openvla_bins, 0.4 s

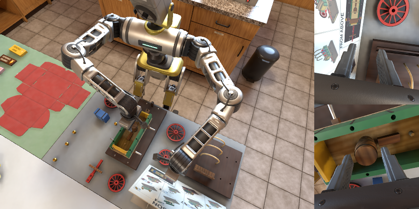R -119 99 851, -2 47 88, -47 77 -43, 48. L 75 287 766, -2 47 88, 52 -75 41, 36. Base. Camera 953, 2 -48 -88

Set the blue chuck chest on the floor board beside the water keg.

90 96 113 126 165 197 204 128 128 128 128 128 128 83 128 128 128
